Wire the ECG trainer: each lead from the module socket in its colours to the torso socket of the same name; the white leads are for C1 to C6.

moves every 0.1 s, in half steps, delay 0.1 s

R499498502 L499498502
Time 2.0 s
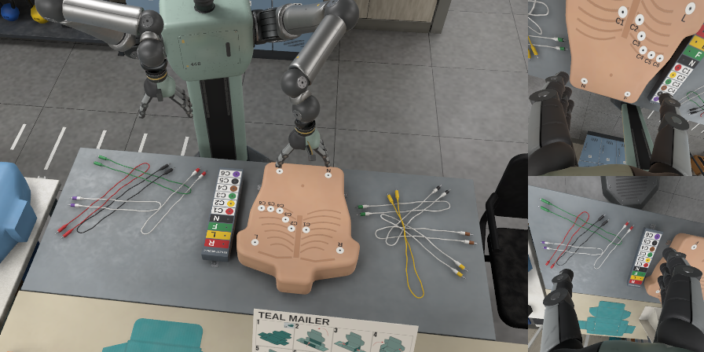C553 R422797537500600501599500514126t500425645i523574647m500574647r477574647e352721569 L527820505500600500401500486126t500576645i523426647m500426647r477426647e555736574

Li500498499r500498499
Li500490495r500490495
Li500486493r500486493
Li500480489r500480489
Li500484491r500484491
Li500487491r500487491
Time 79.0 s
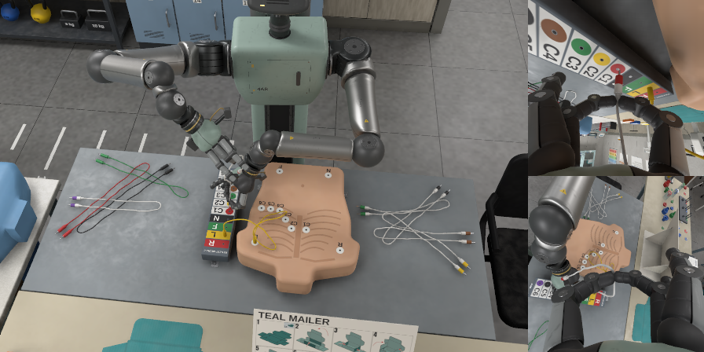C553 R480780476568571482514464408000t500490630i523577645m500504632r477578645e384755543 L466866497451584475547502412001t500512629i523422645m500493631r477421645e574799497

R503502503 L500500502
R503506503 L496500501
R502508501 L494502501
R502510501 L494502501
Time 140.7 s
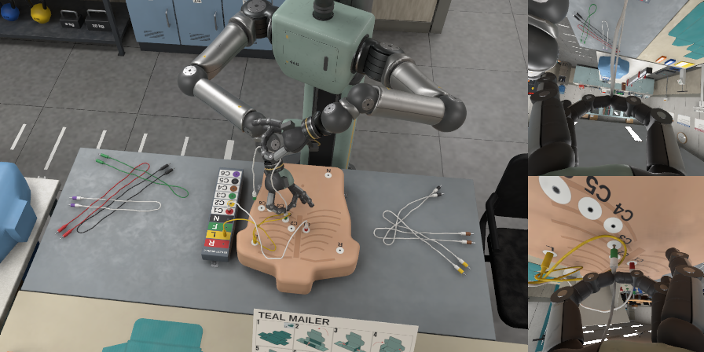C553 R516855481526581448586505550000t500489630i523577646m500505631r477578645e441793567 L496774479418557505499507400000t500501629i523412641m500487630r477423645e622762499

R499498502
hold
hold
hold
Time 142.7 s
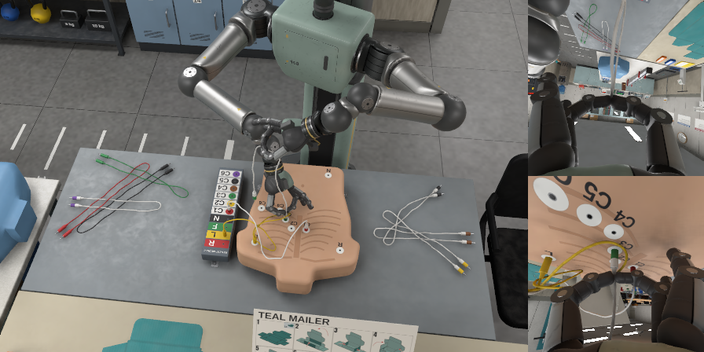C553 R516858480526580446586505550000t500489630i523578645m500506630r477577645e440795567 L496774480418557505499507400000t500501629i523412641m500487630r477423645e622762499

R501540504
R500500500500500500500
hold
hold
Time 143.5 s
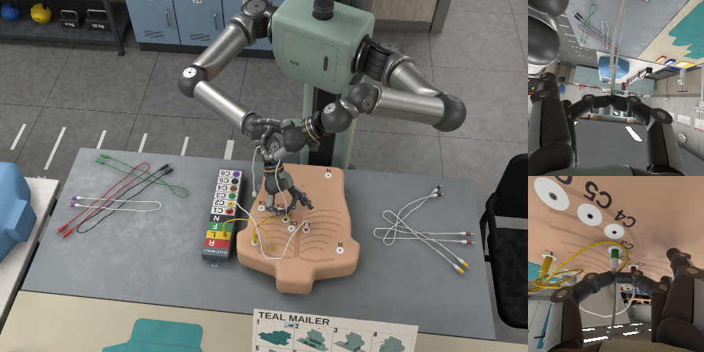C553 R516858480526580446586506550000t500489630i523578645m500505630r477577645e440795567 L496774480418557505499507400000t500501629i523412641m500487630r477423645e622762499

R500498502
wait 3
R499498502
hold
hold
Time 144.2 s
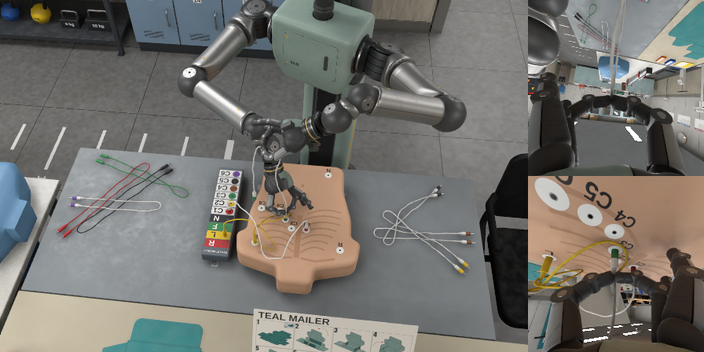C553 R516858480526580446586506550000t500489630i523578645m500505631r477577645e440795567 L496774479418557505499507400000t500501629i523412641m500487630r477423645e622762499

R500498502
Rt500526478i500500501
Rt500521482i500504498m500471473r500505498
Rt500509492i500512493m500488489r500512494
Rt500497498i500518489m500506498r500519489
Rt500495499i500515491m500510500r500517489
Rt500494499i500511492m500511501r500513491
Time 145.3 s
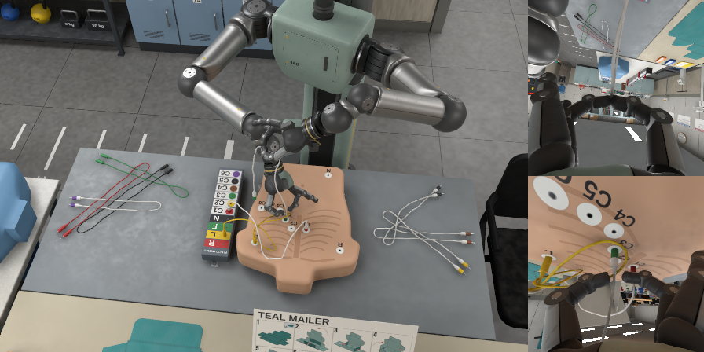C553 R516858480526580446586506550015t500483629i523602629m500516631r477602630e440795567 L496774479418557505499507400000t500501629i523412641m500487630r477423645e622762499

R483472521t500496500m500504500r500501499
R470456528
R458444531502498500500m500502500
R441432529504494499500
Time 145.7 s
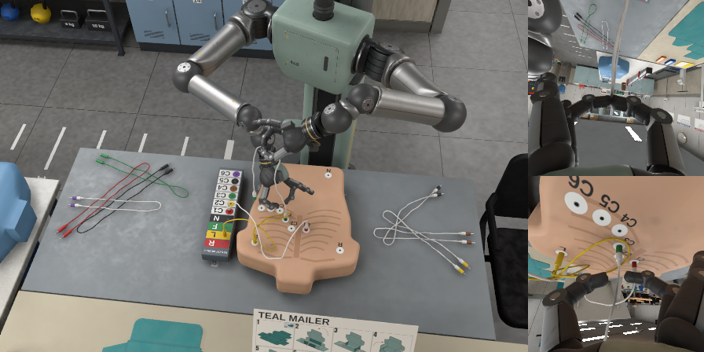C553 R509849485526580447586505551022t500480629i523603629m500519631r477602629e434790572 L496774479418557505499507400000t500501629i523412641m500487630r477423645e622762499

R430422526504490499500
R425418521506484499500
R421414514508480500500
R429420505508482500500
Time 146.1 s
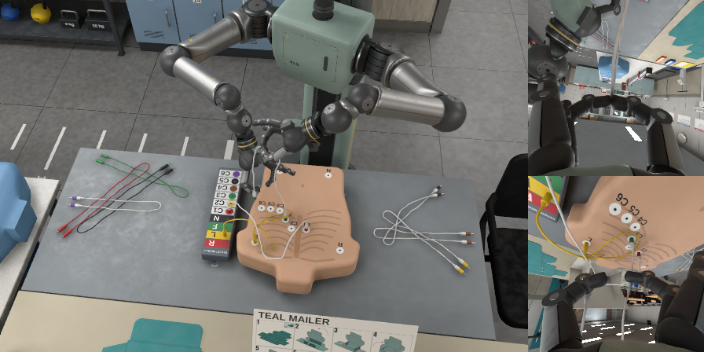C553 R493832490532582453580503560022t500479629i523603629m500519631r477602629e425781581 L496774479418557505499507400000t500501629i523412641m500487630r477423645e622762499

R440426500506482499500
R461442493506484499500
R482454484504490499500e518452489
R495474487502494500500
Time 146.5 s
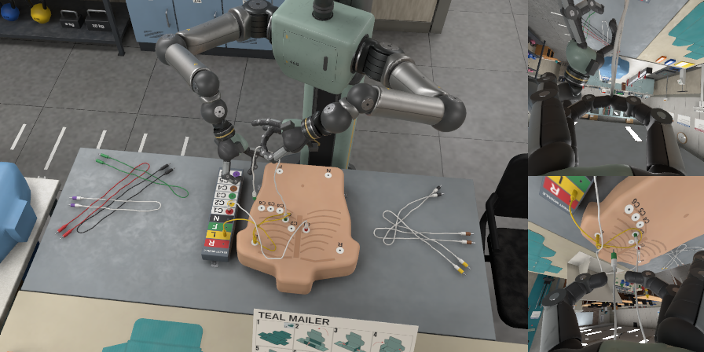C553 R484819488538584460573499569022t500479629i523603629m500519631r477603629e426771582 L496774479418557505499507400000t500501629i523412641m500487630r477423645e622762499

hold
hold
hold
hold
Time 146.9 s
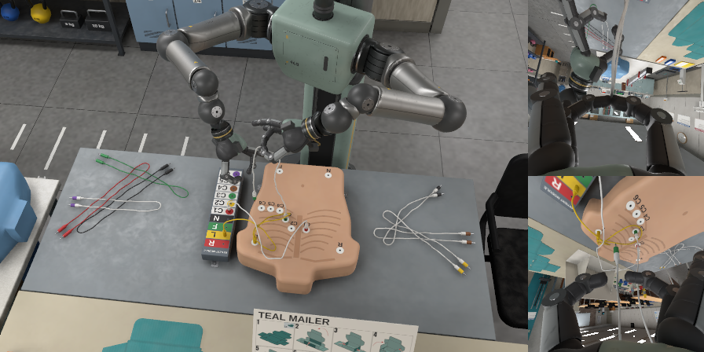C553 R484817487539584461572499570022t500479629i523603629m500519631r477603629e427770582 L496774479418557505499507400000t500501629i523412641m500487630r477423645e622762499

hold
R508514500
R516530496500500502500
R520536489
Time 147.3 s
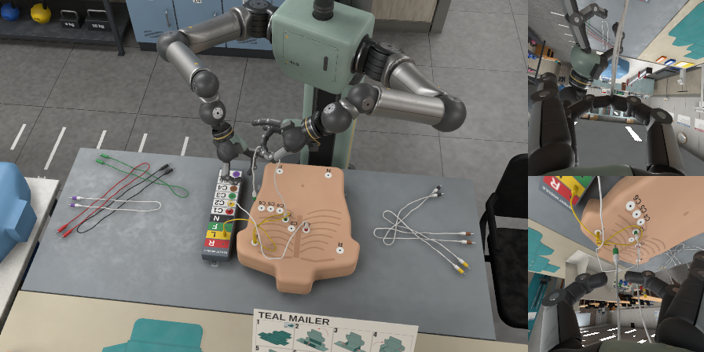C553 R486821486538584461572499570022t500479629i523603629m500519631r477603629e427771581 L496774479418557505499507400000t500501629i523412641m500487630r477423645e622762499

R521534484499502502500
R521528484
R521518484
R516510488
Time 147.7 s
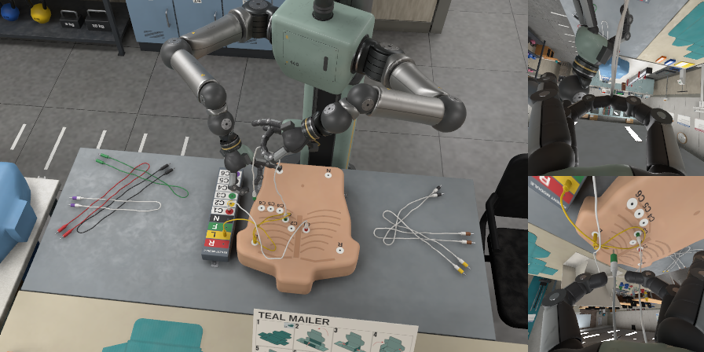C553 R491828482537584461572500569022t500479629i523603629m500519631r477603629e430774576 L496774479418557505499507400000t500501629i523412641m500487630r477423645e622762499

R511506493t500503500m500498500
R503502497t500506500m500495500
hold
Rm500495500
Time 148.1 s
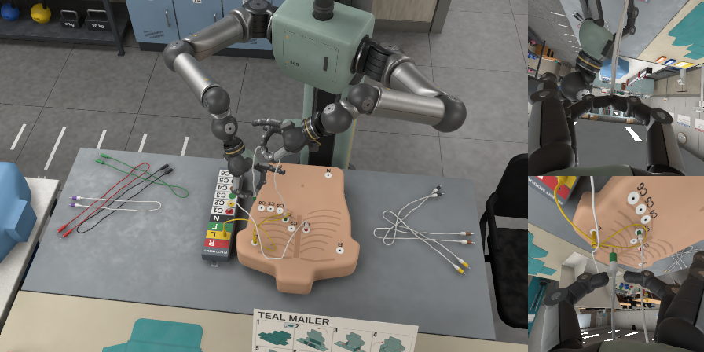C553 R492828481537584461572500569015t500483629i523603629m500516631r477603629e432775575 L496774479418557505499507400000t500501629i523412641m500487630r477423645e622762499

Rt500503500m500495500
Rt500503500m500495500
Rt500503500m500495500
Rt500504500m500495500
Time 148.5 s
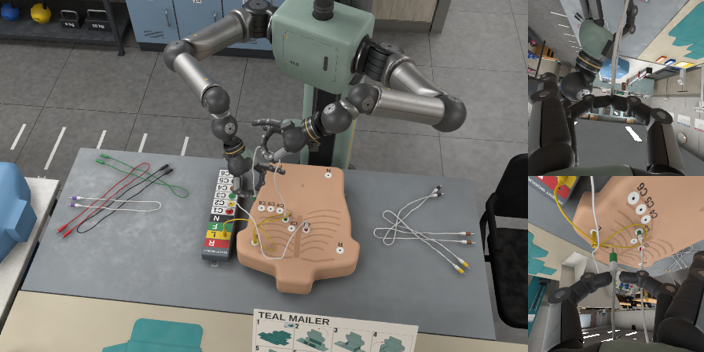C553 R492828481537584461572500569007t500486629i523603629m500511631r477603629e432775575 L496774479418557505499507400000t500501629i523412641m500487630r477423645e622762499

Rt500504500m500495500
Rt500504500m500495500
Rt500502498m500496497r500500501
Rt500507495i500495504m500488492r500496504
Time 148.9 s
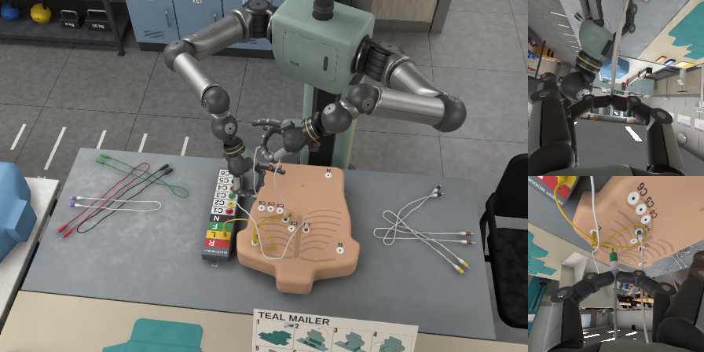C553 R492828481537584461572500569002t500488630i523603629m500508632r477603629e432775575 L496774479418557505499507400000t500501629i523412641m500487630r477423645e622762499

Rt500512492i500494505m500481487r500494505
Rt500513491i500494505m500480485r500492506
Ri500494505r500493506
Ri500494505r500494505
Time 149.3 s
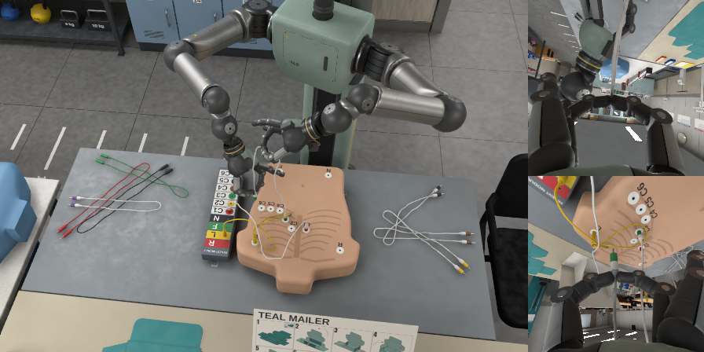C553 R492828481537584461572500569001t500489629i523597634m500508631r477595635e432775575 L496774479418557505499507400000t500501629i523412641m500487630r477423645e622762499

Ri500493505r500493504
Ri500493504r500493504
Ri500493504r500495503
R498498507i500493504r500493504 L499500504500500498500
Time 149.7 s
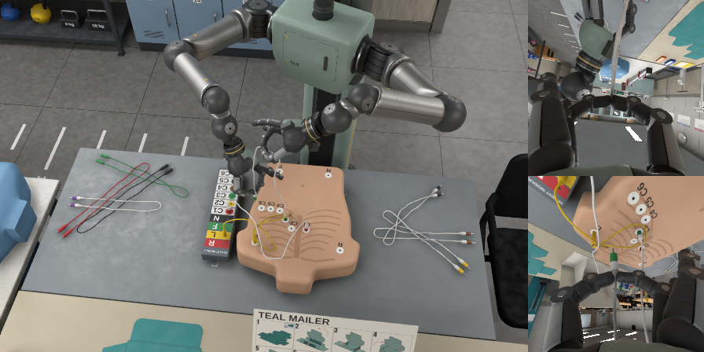C553 R492828481537584461572500569001t500489629i523588640m500508631r477588640e432775575 L496774479418557505499507400000t500501629i523412641m500487630r477423645e622762499

R487498522i500493504r500493504 L499504511498500492500
R475500541500498500500i500493504 L498510517496502484500
R463504559502494500500r500495502 L495522528497504478500
R453510569502490500500 L493534539495504472500
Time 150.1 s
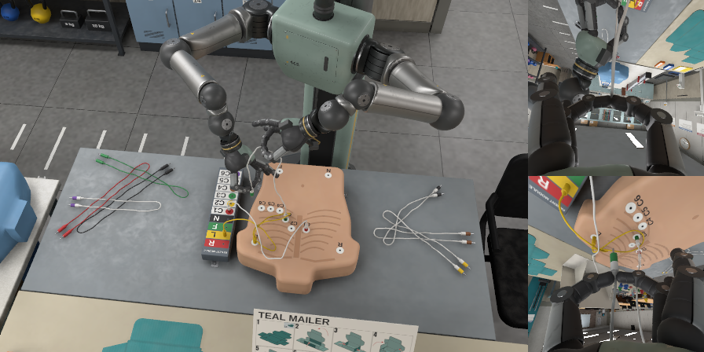C553 R486829490538585462570500571001t500489629i523581644m500508631r477580644e426776581 L496779483426567505498505400000t500501629i523412641m500487630r477423645e618758499

R448524579504486499500i500498501r500497501 L493550547494502468500
R447538583506484499500 L495566553496502466500
R451560576504486499500 L495584553495504464500
R460576564504488501500e471532550 L496598549494504467500e443490496
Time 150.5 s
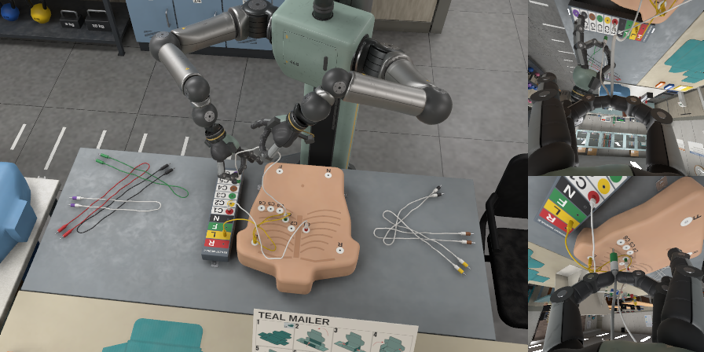C553 R474840507542585469563498578001t500489629i523579645m500508631r477578645e416782596 L495795494446584503497502400000t500501629i523412641m500487630r477423645e608753498

R470588547504490501500e482534535 L498604542495504472500e449500494
R482592533 L500602533496504476500
R490584519 L499590523497502480500
R495572512 L500574516498500484500
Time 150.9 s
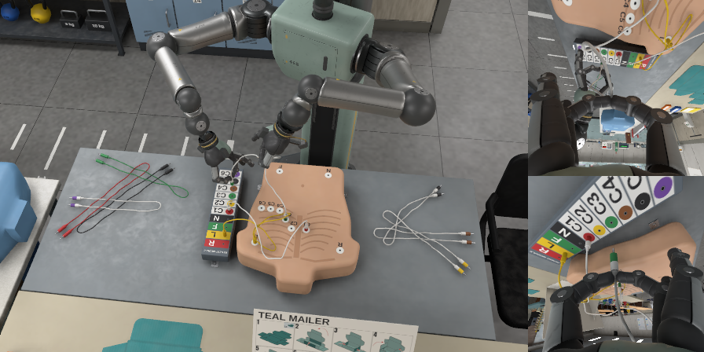C553 R470859513543586471560497580001t500489629i523579645m500508631r477578645e412790602 L494817500461592502495500400000t500501629i523412641m500487630r477423645e598755497

R498556507 L501556512499500488500
R501540504 L502538508499502494500
R502520501 L503518505
L503504503500500498500
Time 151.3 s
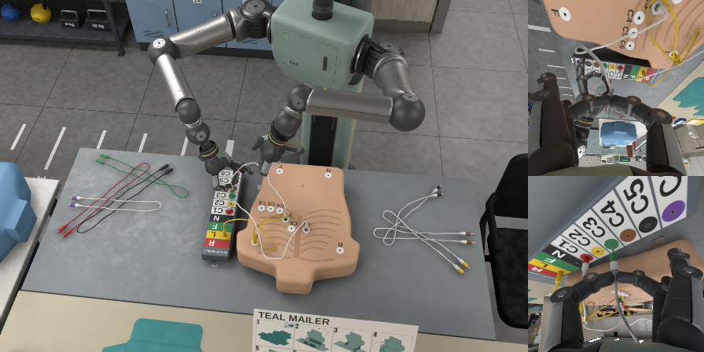C553 R470867513543586471560497580001t500489629i523579645m500508631r477578645e412795603 L494824501465594501494499400000t500501629i523412641m500487630r477423645e594757496

hold
hold
hold
hold
R504498501 L502498500
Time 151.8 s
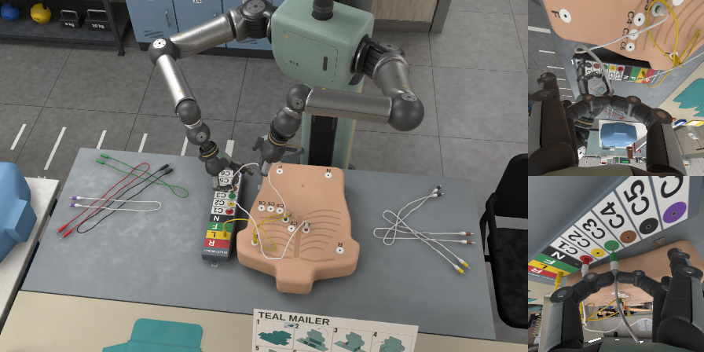C553 R470867513542586471560497580001t500489629i523579645m500508631r477578645e413795603 L494824501466594501495499400000t500501629i523412641m500487630r477423645e593757496

hold
L502498500
hold
hold
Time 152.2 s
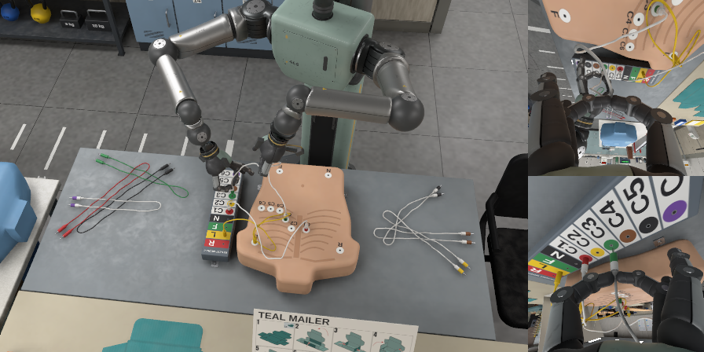C553 R470867513542586471560497580001t500489629i523579645m500508631r477578645e413795603 L494824501466594501495499400000t500501629i523412641m500487630r477423645e593757496

hold
R500498500 L502502501
R498502499 L502506501
R498506499 L502510501
R500506500 L502510501
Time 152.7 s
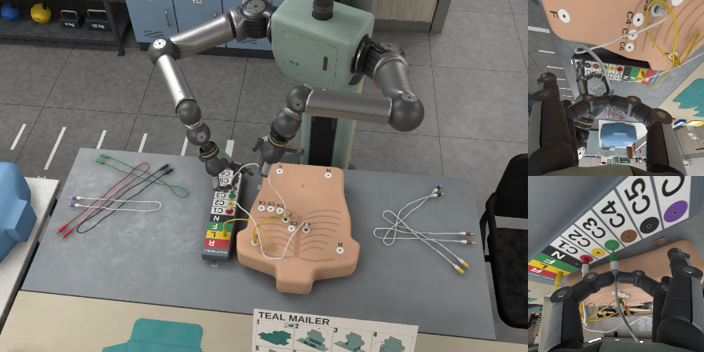C553 R470867513542586471560497580001t500489629i523579645m500508631r477578645e413795602 L494825500466594501495499400000t500501629i523412641m500487630r477423645e593758495

R502506500 L503510503
R502506500 L501510504
R500506502 L500508502
R500504502 L502504501
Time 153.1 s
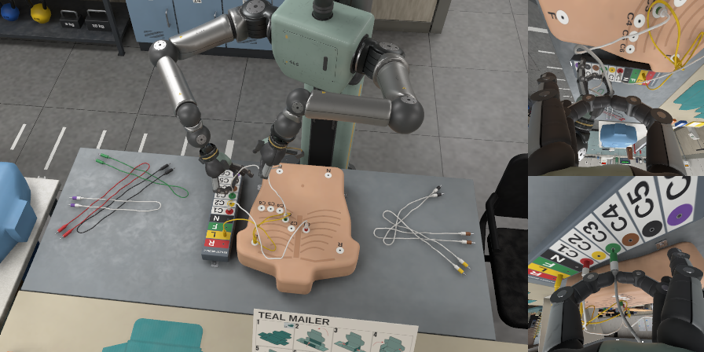C553 R470869512542586471560497580001t500489629i523579645m500508631r477578645e413796602 L494828501466594501495499400000t500501629i523412641m500487630r477423645e593759495

R502504501
R502504501
hold
L500500500
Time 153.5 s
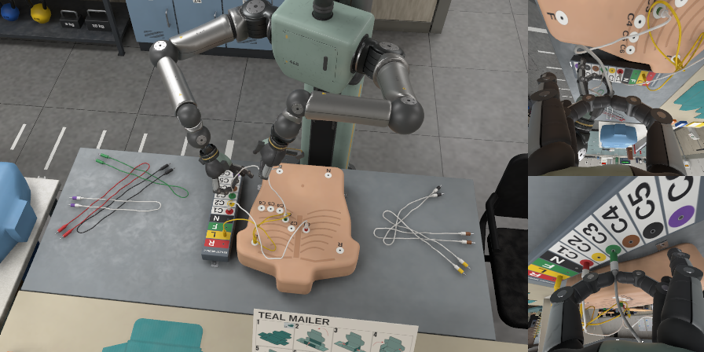C553 R470870512542586471560497580001t500489629i523579645m500508631r477578645e413796602 L495828501466594501495499400000t500501629i523412641m500487630r477423645e593759495

hold
Rt500519486m500472476r500501500
R502504501t500523481m500466467
R502508501t500524480m500466466
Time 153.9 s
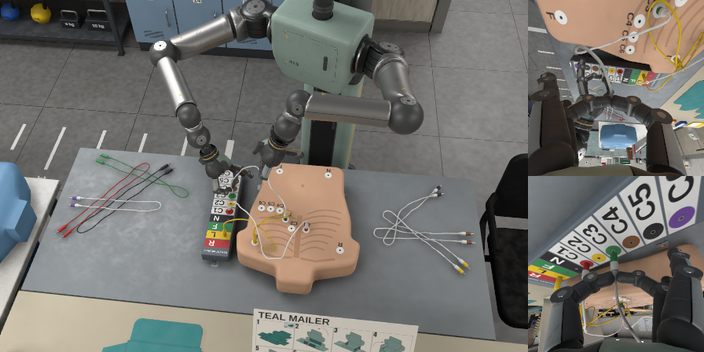C553 R470870512542586471560497580001t500489629i523579645m500508631r477579645e413796602 L494828500466594501495499400000t500501629i523412641m500487630r477423645e593759495

R500512502m500465465r500499500
R500514502i500499500
R501516504
R503516503
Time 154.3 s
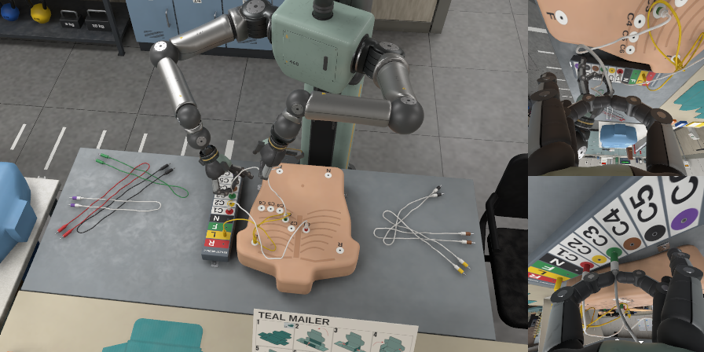C553 R470872512542586471560498580001t500489630i523578645m500508631r477578645e413797602 L495828501466594501495499400000t500501629i523412641m500487630r477423645e593759495

R502516501
R503520503
R503524503
R503528503
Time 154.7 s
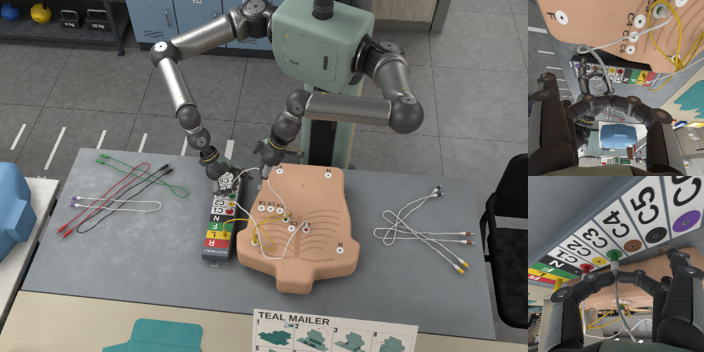C553 R470872512542585470560498580001t500489629i523578645m500508631r477578645e413798602 L495828501466594501495499400000t500501629i523412641m500487630r477423645e593759495

R501532504
R501536504
R501540504
R500500500500500500500
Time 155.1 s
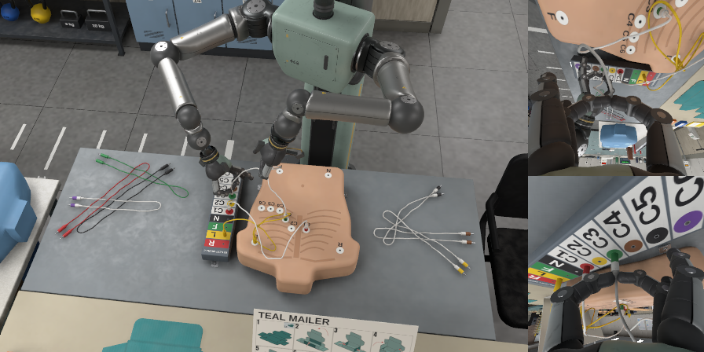C553 R470872512542585470560499580002t500490628i523578645m500510630r477578645e413798602 L495828501465594501495499400000t500501629i523412641m500487630r477423645e593760495

hold
R501502498
hold
hold
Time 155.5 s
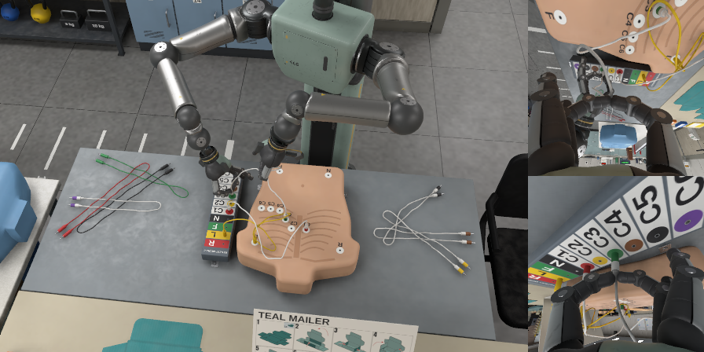C553 R469872512543585470560498580001t500490629i523578645m500508631r477578645e413798603 L494828501466594501495499400000t500501629i523412641m500487630r477423645e593760495

hold
R502498500
hold
hold
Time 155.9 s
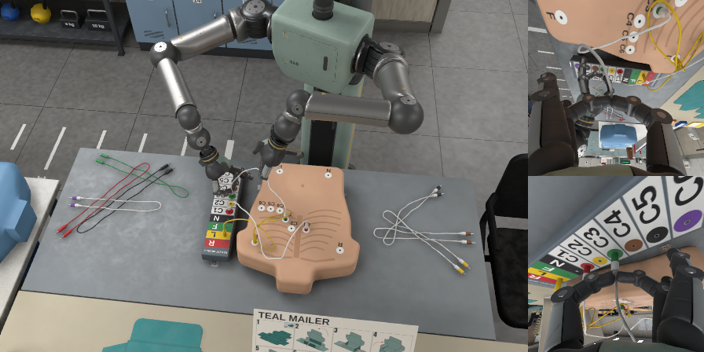C553 R469872512543585470560498580001t500490630i523578645m500508631r477578645e413798603 L494828500466594501495499400000t500501629i523412641m500487630r477423645e593759495

hold
R502498501500500500500
hold
hold
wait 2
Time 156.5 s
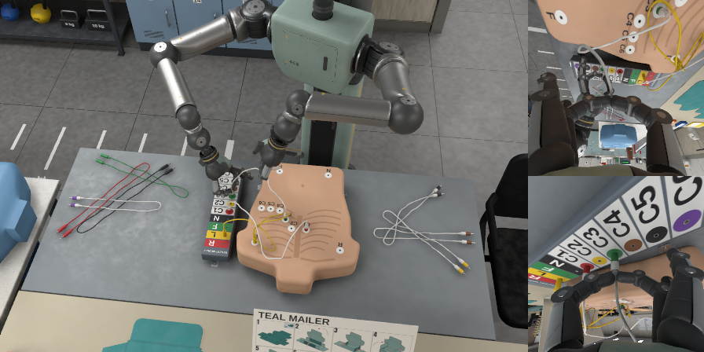C553 R470872512543585470560498580001t500490630i523578645m500508631r477579644e413798603 L494828501466594501495499400000t500501629i523412641m500487630r477423645e593759495

Rt500522481i500501499m500466468r500501500
Rt500513489i500510495m500478482r500510495
Rt500500497i500517490m500497495r500515492
Rt500494499i500521487m500506499r500521486
Rt500494499i500515489m500508499
Rt500494500i500510492m500509501r500511491
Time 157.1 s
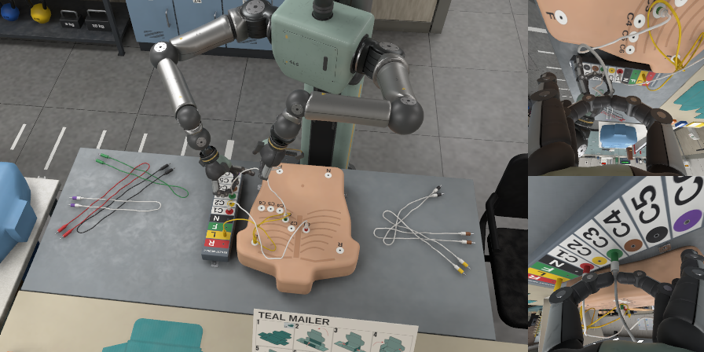C553 R470872512543585470560498580007t500486628i523599633m500511630r477597633e413798603 L494828500466594501495499400000t500501629i523412641m500487630r477423645e593759495

Rt500497501m500504501
Ri500504496r500503498
R497492503t500498500m500502500 L507504504498502500500
R491478506t500496500m500504500 L516514508494506500500
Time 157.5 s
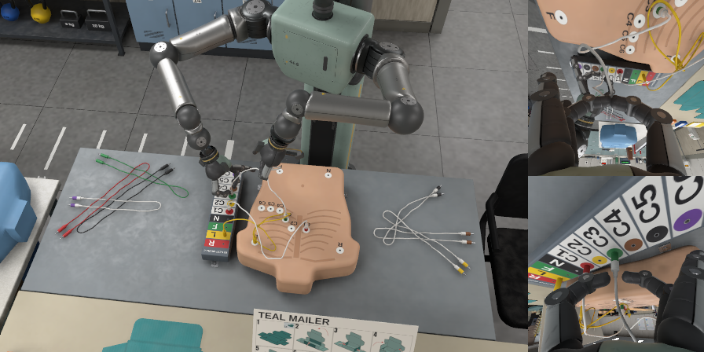C553 R469870512543585470560498580016t500483629i523599632m500516631r477603628e413797603 L495829501466594500494498400000t500501629i523412641m500487630r477423645e593760495

R488458511 L526526514488508501500
R487438514m500502500 L536538520482512502500
R490424511 L545552524478518501500
R501412504 L550570527473522500500
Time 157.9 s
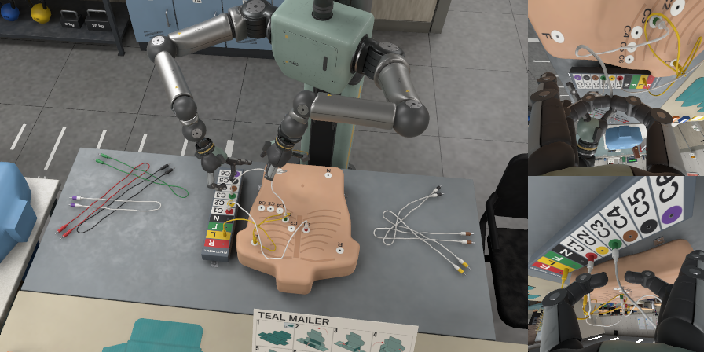C553 R466859514543585470560498580022t500480629i523599632m500519631r477603629e411792606 L502837504465593492485486402000t500501629i523412641m500487630r477423645e599763494

R511418495 L547580523469524499500
R518438489 L540584519465526500500e504534493
R518462491 L527554516471522501500
R509482496 L513492509484512502500
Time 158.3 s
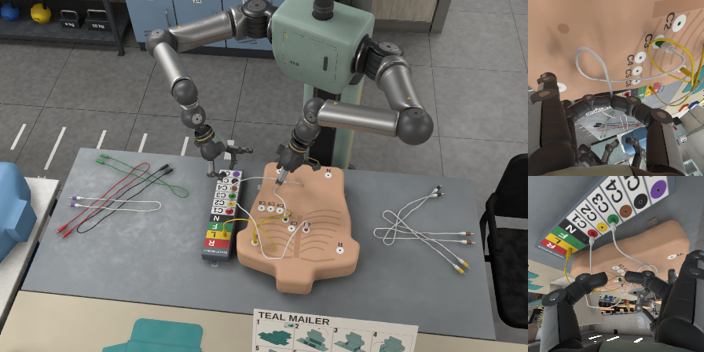C553 R469845512543585470560498580022t500479629i523599632m500519631r477603629e412786603 L510853508461589477467463413000t500501629i523412641m500487630r477423645e601769493

L503442503
L500424502
L500438502t500498499i500498499m500506498r500498499
L502466501t500517511i500494495m500490509r500489494
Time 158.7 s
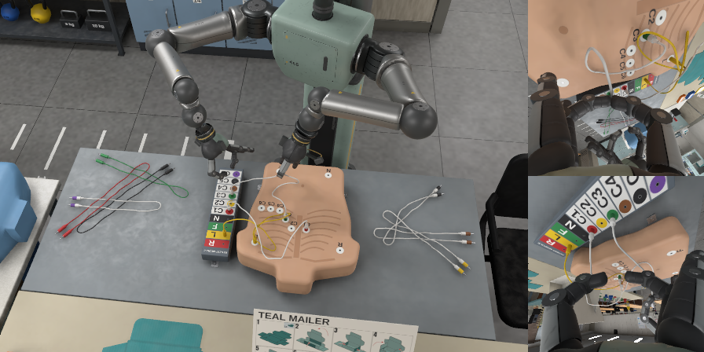C553 R469845512543585470560498580022t500479629i523599632m500519631r477603629e412786603 L510840508460589476467462414000t500501629i523412640m500487631r477422645e603762495

L502486501t500543516i500490493m500466516r500483490
L504488501t500551515i500492494m500458514r500482489
L505484503t500547508i500492494m500462508r500484489
R503498503 L506482507t500531501r500490492
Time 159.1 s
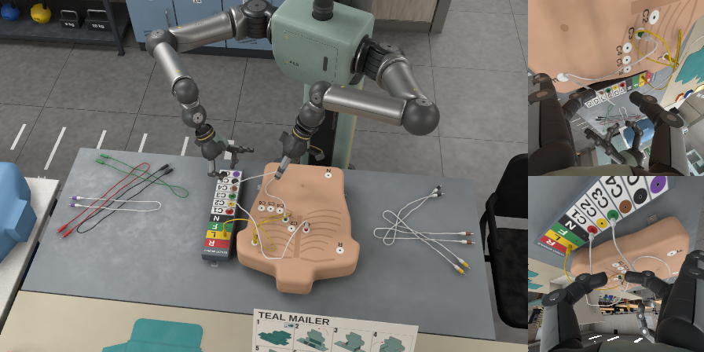C553 R469845512543585470560498580022t500479629i523599632m500519631r477603629e412786603 L511837508461589476467462413085t500549646i523403634m500446647r477402633e604760495

L506480507t500518499i500496496r500494495
L507478504i500496496r500497497
L507478504t500503499
L505482505i500493494e503484505
